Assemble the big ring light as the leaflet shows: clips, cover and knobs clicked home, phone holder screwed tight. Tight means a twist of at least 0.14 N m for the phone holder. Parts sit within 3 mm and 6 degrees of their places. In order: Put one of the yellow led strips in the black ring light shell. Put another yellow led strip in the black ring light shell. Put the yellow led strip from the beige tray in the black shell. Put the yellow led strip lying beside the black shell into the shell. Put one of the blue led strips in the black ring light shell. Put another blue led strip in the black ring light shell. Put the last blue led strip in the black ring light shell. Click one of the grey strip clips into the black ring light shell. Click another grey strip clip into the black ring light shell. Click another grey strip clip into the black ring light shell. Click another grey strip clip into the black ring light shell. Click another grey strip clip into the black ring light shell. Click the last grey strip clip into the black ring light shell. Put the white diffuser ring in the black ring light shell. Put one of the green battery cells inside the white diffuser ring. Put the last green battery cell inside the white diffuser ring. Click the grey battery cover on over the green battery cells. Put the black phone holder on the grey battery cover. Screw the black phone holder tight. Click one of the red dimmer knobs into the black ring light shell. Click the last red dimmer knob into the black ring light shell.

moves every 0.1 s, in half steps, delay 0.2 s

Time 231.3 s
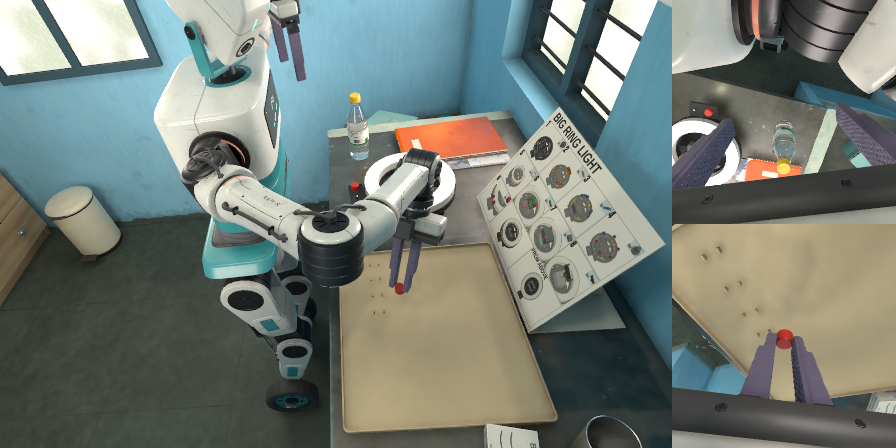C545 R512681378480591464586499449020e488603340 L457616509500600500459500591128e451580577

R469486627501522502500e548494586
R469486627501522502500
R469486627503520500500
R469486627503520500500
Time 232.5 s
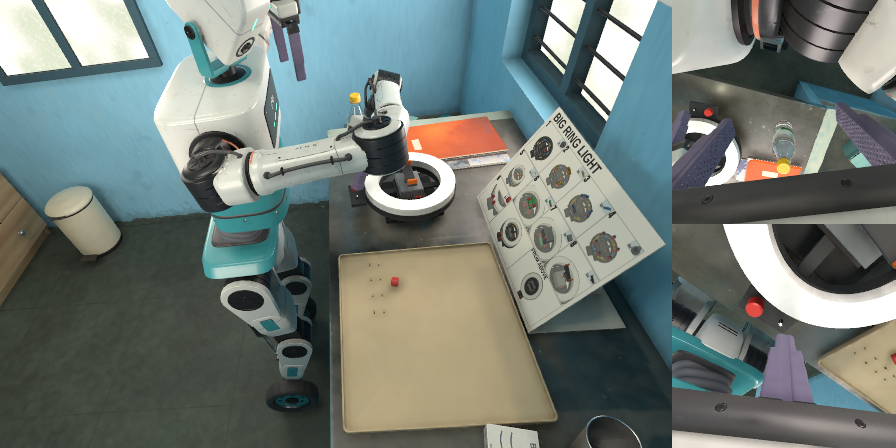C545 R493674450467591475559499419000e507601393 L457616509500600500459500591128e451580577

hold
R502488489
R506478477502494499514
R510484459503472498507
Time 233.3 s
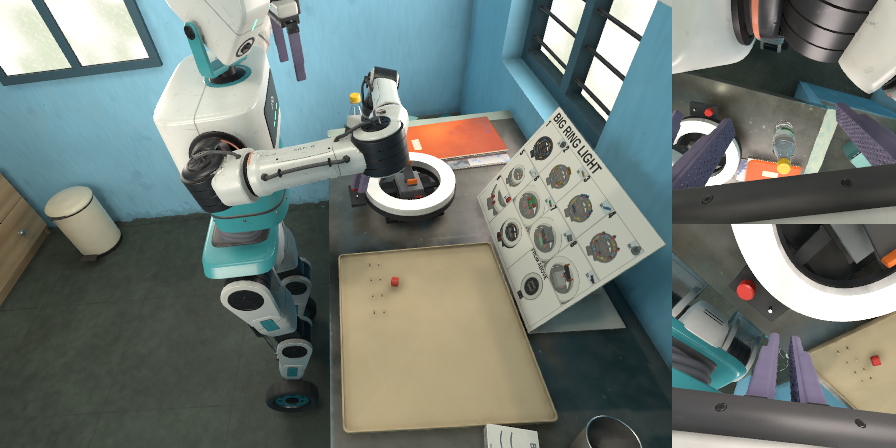C545 R495671442474592471574500433014e507599387 L457616509500600500459500591128e451580577

R517512441503438498511
R519512443503440498500
R519512443503440498504
R517512444503438500500
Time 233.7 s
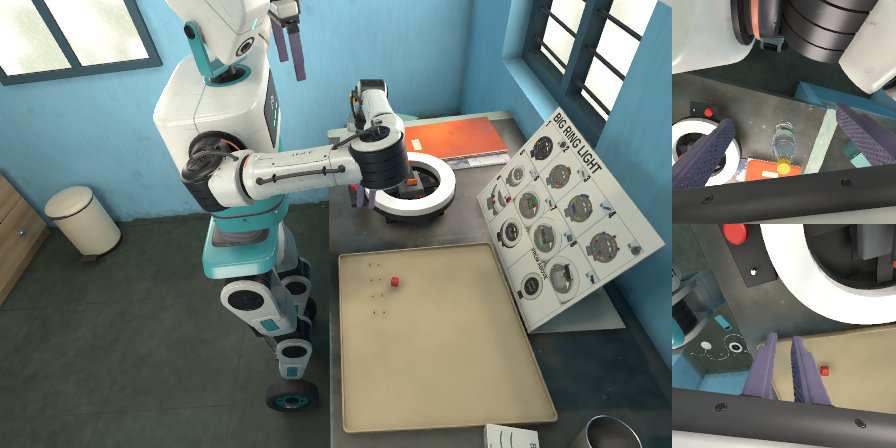C545 R499673429490593466596500473019e505598378 L457616509500600500459500591128e451580577

R515512445504438502505
R515514445504440502500
R515514445503440500504
R515512445504440502500e456502421
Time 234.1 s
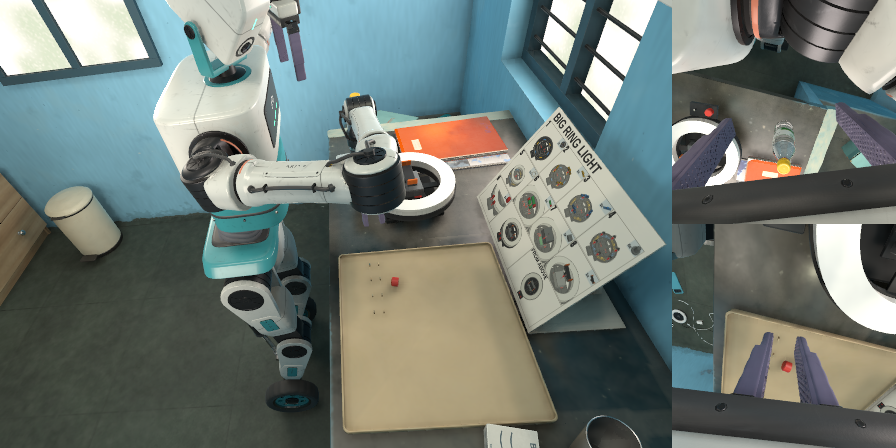C545 R503676417507595468598500520028e502599364 L457616509500600500459500591128e451580577

R514512446502440503500e449500416
R514512446502438503500
R515512448502438503500
R514512446502440503500
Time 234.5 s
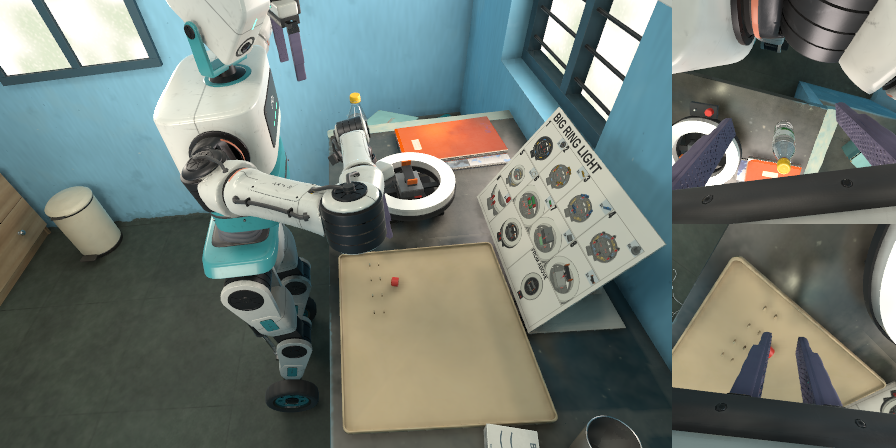C545 R506679405518596477579500562032e492600347 L457616509500600500459500591128e451580577

R510512449501440504505
R509510457501448504500
R509508464501458502500
R505504479500476500497
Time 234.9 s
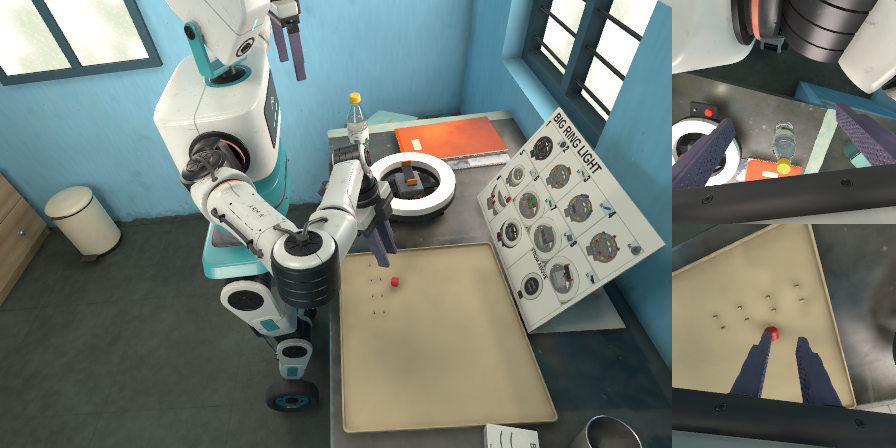C545 R509682393524597489543500590032e475604329 L457616509500600500459500591128e451580577

R500502493
hold
hold
hold
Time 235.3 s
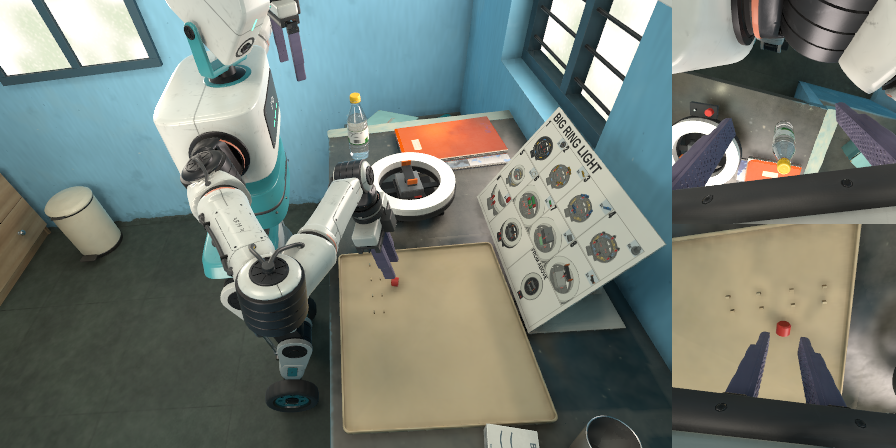C545 R510683389524597495524499597037e467606323 L457616509500600500459500591128e451580577

hold
R502504499500498500496
R503512498500496500500
R500528497
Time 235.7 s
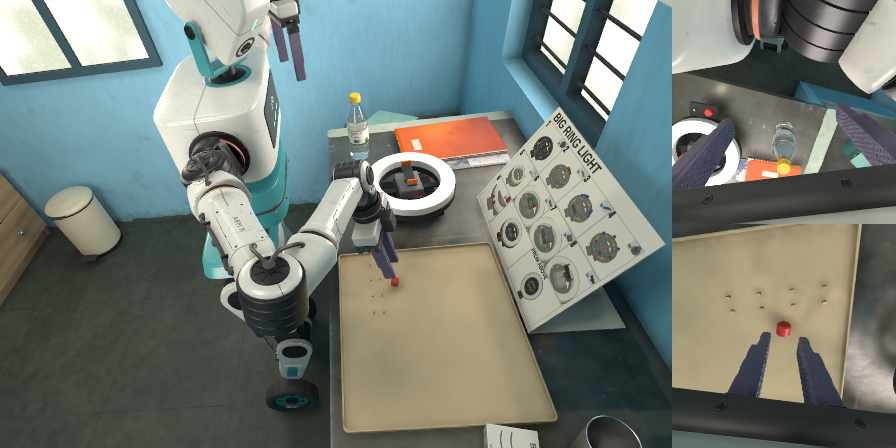C545 R510683389524597494524500597030e467606323 L457616509500600500459500591128e451580577

R500542500
R500542500e511506505
R500534500
R498528501
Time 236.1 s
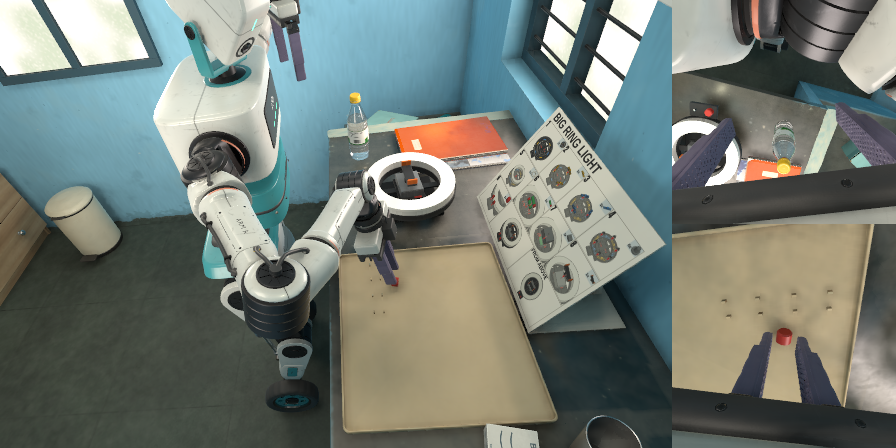C545 R510690388524597495522500597030e467608323 L457616509500600500459500591128e451580577

R498522501
R500510500
hold
hold
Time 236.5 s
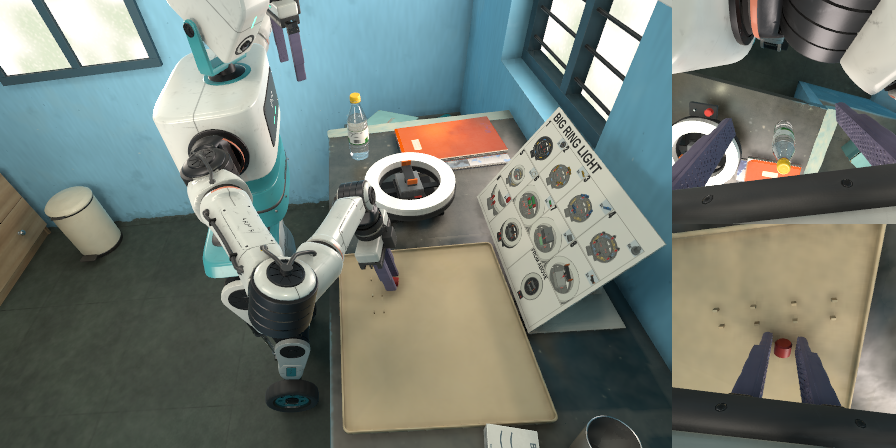C545 R510695388524597495523500597030e469609324 L457616509500600500459500591128e451579577

R500500500500498500470
hold
hold
hold
hold
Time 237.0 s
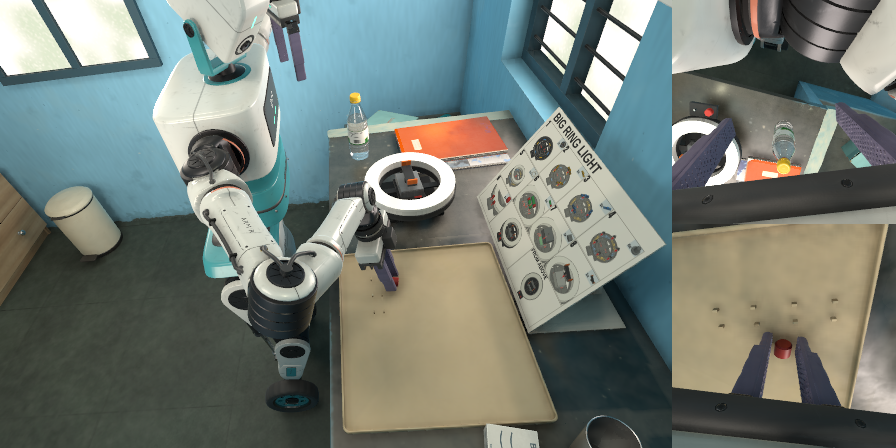C545 R510695388524597495522500598030e469609324 L457616509500600500459500591128e451579577

hold
hold
hold
R500484500
R500470500501500504500
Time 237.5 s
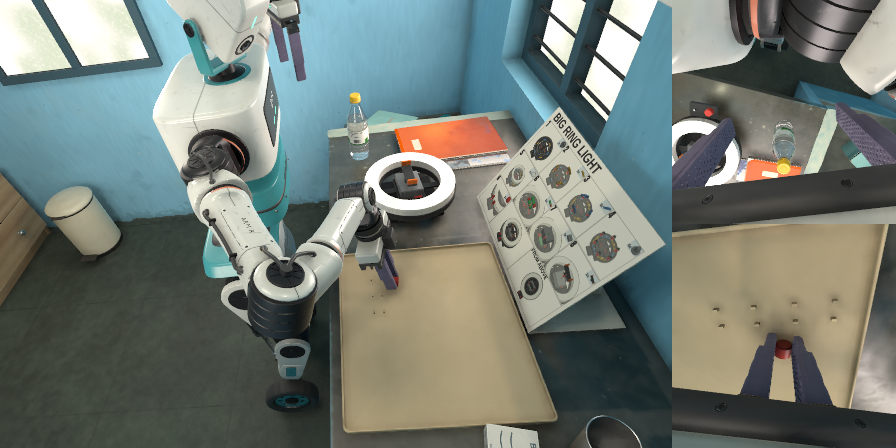C545 R510695388524597495522500598020e469609324 L457616509500600500459500591128e451579577

R499470498503502522500
R499476498509502540500
R501484502513500554500
R504490502514500561500
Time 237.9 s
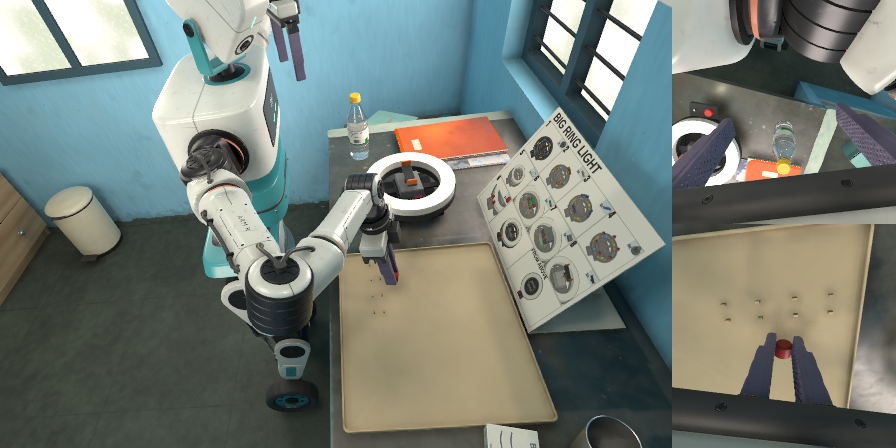C545 R510690388513599496522500597020e469607324 L457616509500600500459500591128e451579577

R504494502514500566500
R504494502515500563500
R506494501515500560500
R507496500515500560500
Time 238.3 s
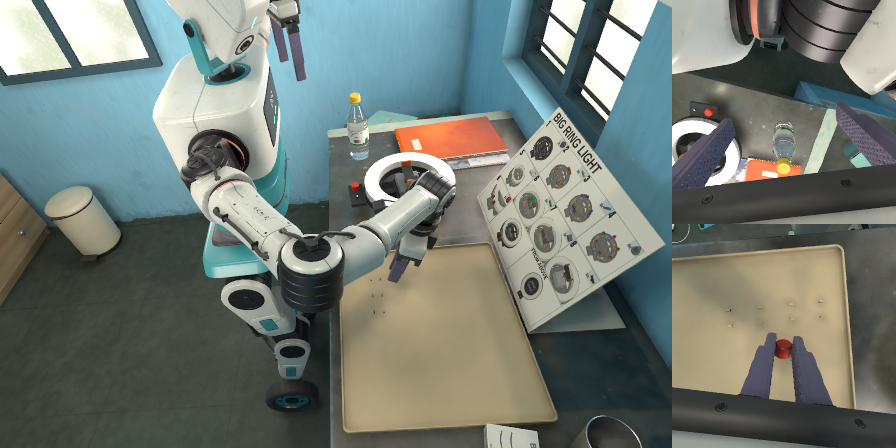C545 R511688388467594507522501598020e479607331 L457616509500600500459500591128e451579577

R506500501513500557500
R503504500511500554500
R500508500508500543500e545542581
R497512500505500528500e533522565
